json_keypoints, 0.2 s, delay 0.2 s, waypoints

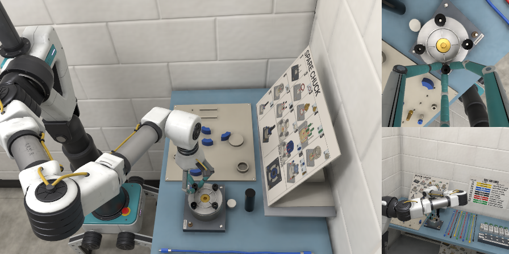R 482 -238 87, 1 0 -100, -99 -15 -1, 17, tips 0 -14 200, 13 8 199, -14 6 199. Base. Camera 591 -821 1073, -10 64 -76, 99 5 -9
{"arm": {"points": [481.4, -238.3, 206.9, 500.5, -235.6, 87.0, 464.2, -241.1, 86.7], "thumb": [0.0, -14.0, 199.5], "index": [13.1, 8.4, 199.0], "middle": [-13.6, 6.1, 199.4]}, "base": [0.0, 0.0, 0.000]}

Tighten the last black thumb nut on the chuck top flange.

{"arm": {"points": [481.0, -238.4, 208.0, 493.5, -220.0, 88.1, 469.1, -255.7, 87.9], "thumb": [0.0, -17.4, 199.5], "index": [14.5, 9.3, 198.9], "middle": [-16.1, 8.6, 199.3]}, "base": [-0.1, 0.1, 0.000]}
